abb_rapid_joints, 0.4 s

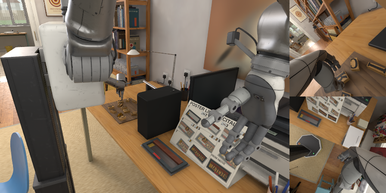R joints -4 145 -36 111 -39 63 163, 279 -501 527, -79 1 -61, 61 0 -79, 104, tips 9 -10 133, 25 112 135, 7 113 135, -11 113 131. L joints -1 57 -21 67 21 -58 100, 402 784 72, 0 -1 -100, -7 -100 1, 43, tips 14 -22 134, 26 -80 135, 6 -80 135, -11 -43 71. Torso joints 897. Base. Camera 30 -735 750, 34 85 -40, 93 -37 0
T_ROB_R: MoveAbsJ [-4.0,145.3,-36.3,111.3,-39.5,63.0,163.2], vmax, fine, tool0;
T_ROB_R: g_MoveTo 103.7;
T_ROB_R: Set_thumb [8.8,-10.0,133.1];
T_ROB_R: Set_index [24.9,112.3,134.9];
T_ROB_R: Set_middle [6.5,112.7,135.3];
T_ROB_R: Set_ring [-11.4,113.2,131.3];
T_ROB_L: MoveAbsJ [-1.1,56.8,-21.3,67.4,20.9,-57.9,99.6], vmax, fine, tool0;
T_ROB_L: g_MoveTo 42.5;
T_ROB_L: Set_thumb [13.8,-21.7,134.1];
T_ROB_L: Set_index [26.1,-80.4,135.5];
T_ROB_L: Set_middle [6.4,-80.4,134.9];
T_ROB_L: Set_ring [-10.6,-43.4,70.9];
Set_torso [896.6];
Set_base [0.0,0.0,0.0];

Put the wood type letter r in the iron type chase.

T_ROB_R: Set_thumb [8.8,-9.9,133.1];
T_ROB_R: Set_index [24.9,112.2,134.9];
T_ROB_R: Set_middle [6.5,112.7,135.4];
T_ROB_R: Set_ring [-11.4,113.0,131.4];
T_ROB_L: MoveAbsJ [0.9,55.0,-22.2,63.0,19.5,-56.5,100.0], vmax, fine, tool0;
T_ROB_L: g_MoveTo 42.4;
T_ROB_L: Set_thumb [13.7,-21.9,134.0];
T_ROB_L: Set_middle [6.4,-80.3,134.8];
T_ROB_L: Set_ring [-10.6,-43.4,71.0];
Set_base [0.1,0.0,0.0];
